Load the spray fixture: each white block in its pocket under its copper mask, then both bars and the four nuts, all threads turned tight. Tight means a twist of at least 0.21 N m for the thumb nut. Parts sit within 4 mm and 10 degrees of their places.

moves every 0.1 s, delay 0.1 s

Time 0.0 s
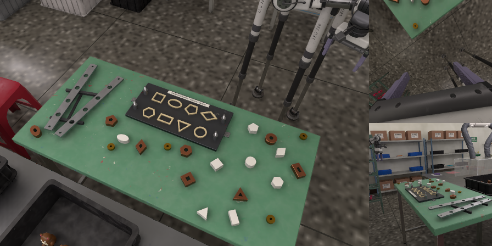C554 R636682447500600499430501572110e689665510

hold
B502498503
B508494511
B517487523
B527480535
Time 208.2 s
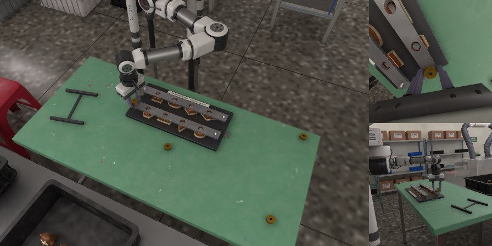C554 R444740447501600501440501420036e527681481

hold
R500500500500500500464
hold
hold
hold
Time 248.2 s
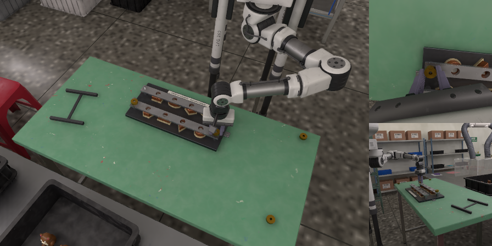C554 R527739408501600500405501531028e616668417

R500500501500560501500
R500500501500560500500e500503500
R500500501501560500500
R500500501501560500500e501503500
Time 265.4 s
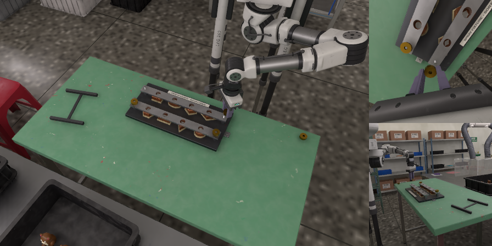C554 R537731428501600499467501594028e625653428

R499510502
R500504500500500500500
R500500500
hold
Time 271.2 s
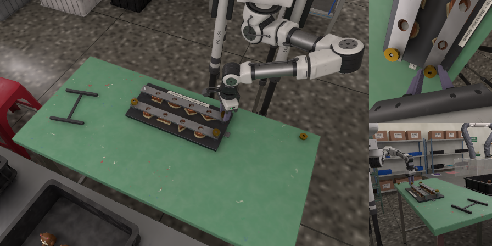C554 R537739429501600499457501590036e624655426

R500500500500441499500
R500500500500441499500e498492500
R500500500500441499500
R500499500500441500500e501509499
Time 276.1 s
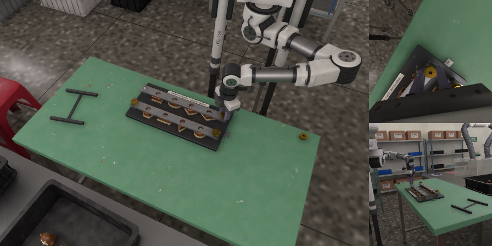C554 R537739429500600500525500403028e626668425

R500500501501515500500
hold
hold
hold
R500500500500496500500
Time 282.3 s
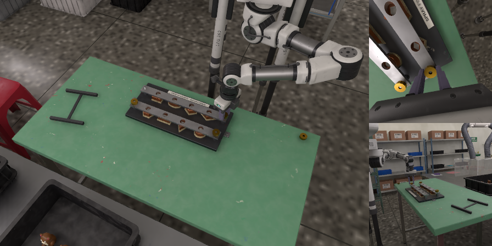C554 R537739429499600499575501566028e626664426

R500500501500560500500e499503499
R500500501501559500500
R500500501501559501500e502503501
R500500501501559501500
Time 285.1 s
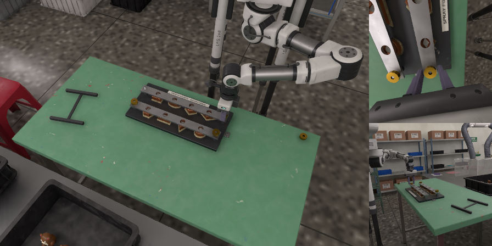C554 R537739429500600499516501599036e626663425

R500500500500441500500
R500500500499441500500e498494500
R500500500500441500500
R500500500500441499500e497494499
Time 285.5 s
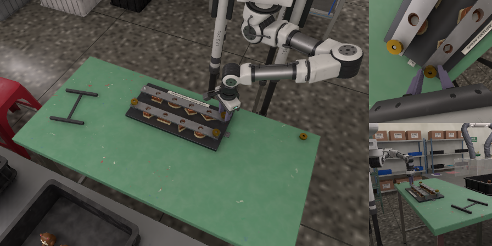C554 R537739429501600499438501579036e625661425

R500500500500441500500
R500500500500441500500e498493501
R501500500500441500500
R501500500500441499500e498492501
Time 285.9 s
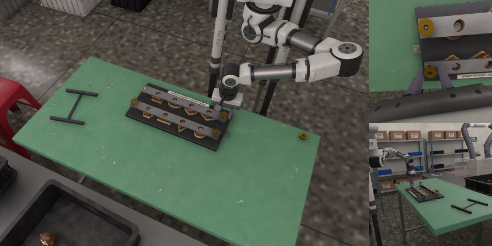C554 R537739429501600500400501508036e624658425

R500500500500441499500
R500500500500441500500
R500500500500441500500e499492502
R500500500500445500500
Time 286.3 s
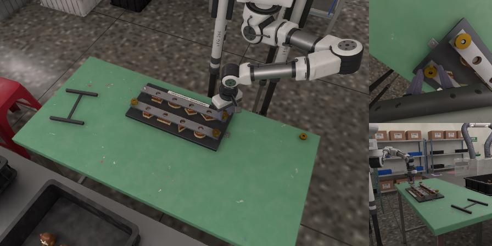C554 R537739429501600500426501432036e624656426

R499500500500464500500
hold
hold
R500500500500500500464
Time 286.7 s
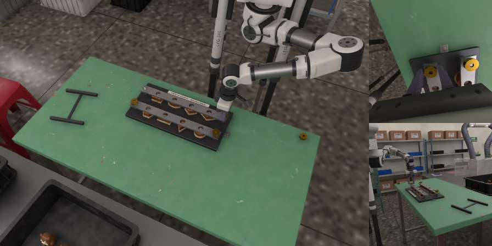C554 R537739429500600501460501408036e623655426

hold
hold
hold
hold
hold
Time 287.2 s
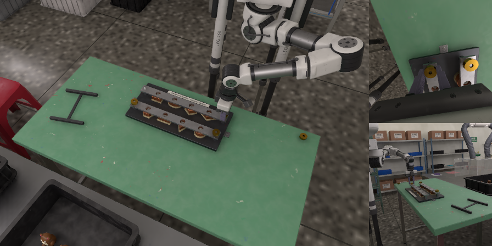C554 R537739429500600501461501408028e623655426

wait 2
R501500501500523500500
R501500501500546500500e501504499
R501500501500558500500
R501500501500559500500
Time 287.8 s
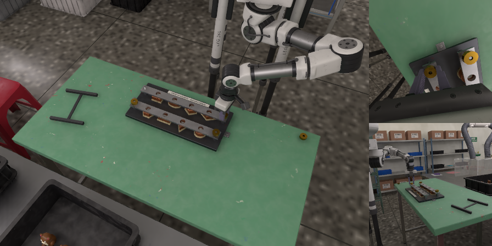C554 R537739429501600500428501430028e624656426

R501500501500560500500e501506499
R500500500500560500500
R500500500500560500500e503503500
R500500500501560501500
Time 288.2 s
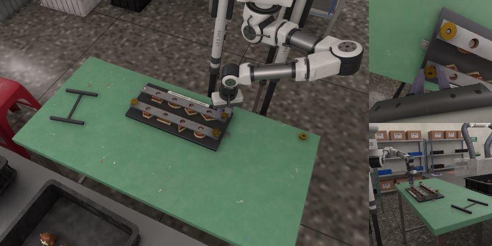C554 R537739429501600499400501505028e624659425

R500500500501559501500
R500500500500559501500e503505501
R500500500500559501500
R500500500500559501500
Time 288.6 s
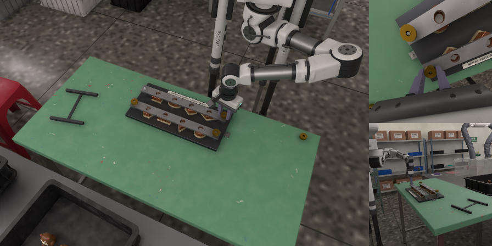C554 R537739429501600499429501570028e625661425

R500500500500559500500e501504500
R500500500500559500500
R500500500501559501500
R500500500501559501500e503504502
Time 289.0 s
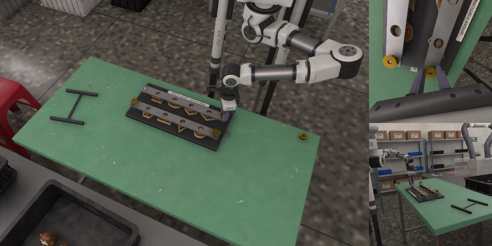C554 R537739429500600499513501599028e626663425

R500500501500559500500
R500500501500559500500
R500500501500559500500e502503500
R500500501500559501500
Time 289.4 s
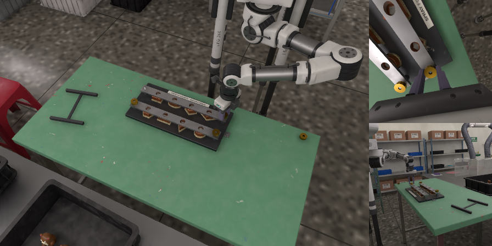C554 R537739429500600499575501566028e626665426

R500500501501559501500
R500500501501559501500e500505500
R500500501501559501500
R500500501500559501500e499503500
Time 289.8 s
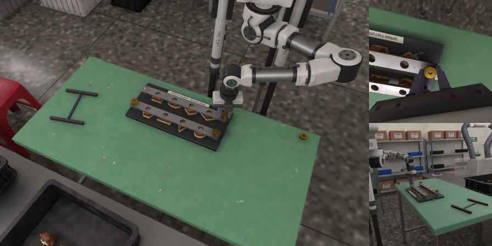C554 R537739429500600500598500479028e626666425

R500500501501559501500
R500500501501559501500e500504500
R500500501501559501500
R500500501501555501510e500503500
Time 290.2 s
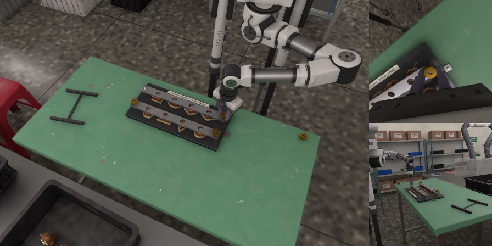C554 R537739429500600500552500414028e626668425

R500500501501536501508
R500500501501515500500
R500500501501503500500
hold
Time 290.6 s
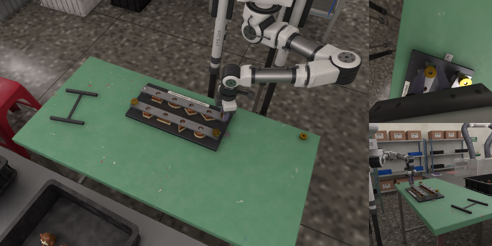C554 R537740429501600500511500401035e626668425

hold
R500500500500496500500
R500500500500477500500
R500500500500457500500e503496502
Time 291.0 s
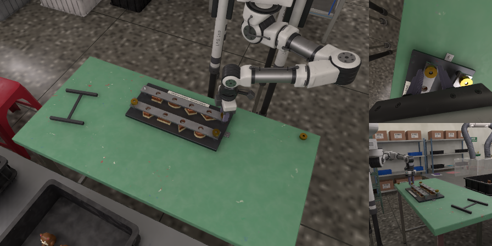C554 R537740429501600501516501401036e626668425

R500500499500445500500
R500500500500443500500
R500499500500442500500e499497501
R500500500500442500500
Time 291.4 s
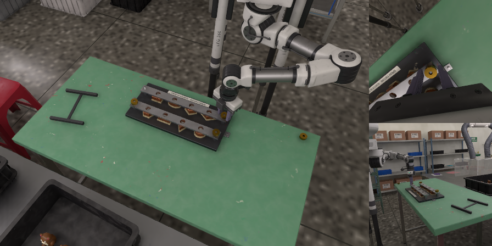C554 R537740429500600501572501431036e627668425

R500500500500443499500e500494500
R500500500500443499500
R500500500500442499500e500493500
R500500500500442500500
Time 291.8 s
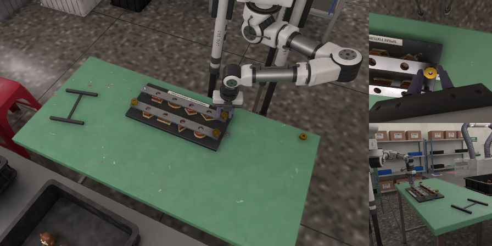C554 R537739429500600500599500514036e626665425

R500500500500442500500
R500500500500443500500e498497500
R500500500500443499500
R501500500500442499500e496495499
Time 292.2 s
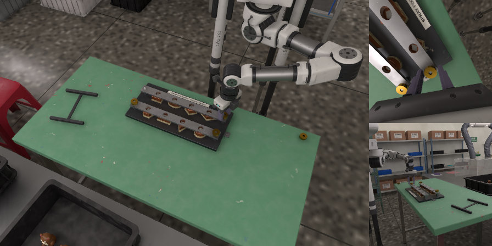C554 R537739429499600500566501575036e626665426

R500500500500442499500
R500500500500442500500e497495500
R500500500500443500500
R501500500500442500500e498495501
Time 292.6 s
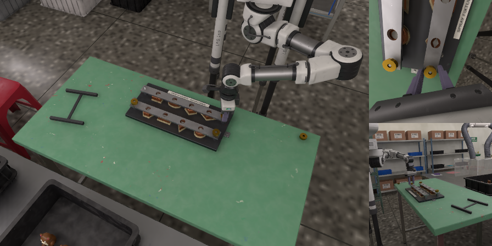C554 R537739429500600499482501598036e625662425

R500500500500442499500
R500500500500442499500e497494499
R500500500500443500500
R500500500500443500500e499494501
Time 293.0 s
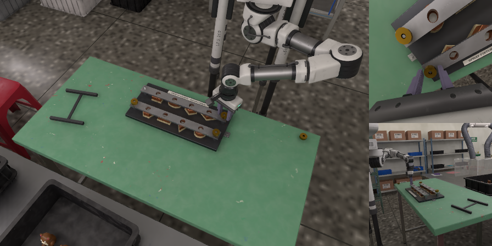C554 R537739429501600499416501555036e625660425

R500500500500442500500
R500500500500442499500
R500500500500442499500e499495500
R500500500500446500500
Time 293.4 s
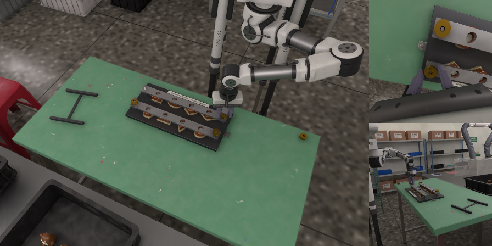C554 R537739429501600500403501478036e624659425

R500500500500465500500
R500500500500486500500
R500500500
R500500500500500500464
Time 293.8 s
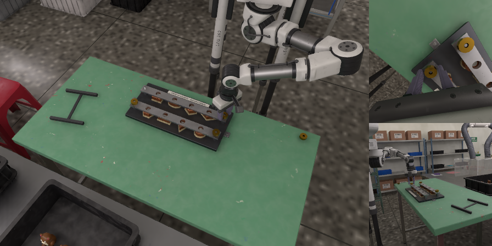C554 R537739429501600500420501440036e624658425

hold
hold
hold
hold
hold
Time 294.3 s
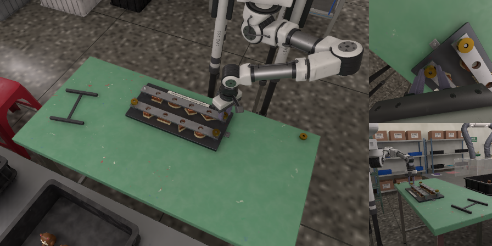C554 R537739429501600500420501440028e624658425

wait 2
R501500500500522500500e499499500
R501500500500543500500
R501500500500555500500e501503500
R500500500500556500500
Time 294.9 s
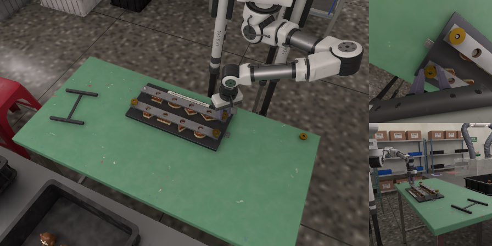C554 R537739429501600500401501483028e624659425

R500500500500557501500e503504501
R500500500500557501500
R500500500500557501500
R500500500500556500500e503503500
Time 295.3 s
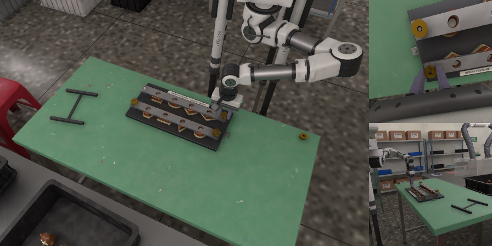C554 R537739429501600499419501558028e625661425

R500500500500556501500
R500500500500556501500
R500500500501556500500e502504500
R500500500501556500500
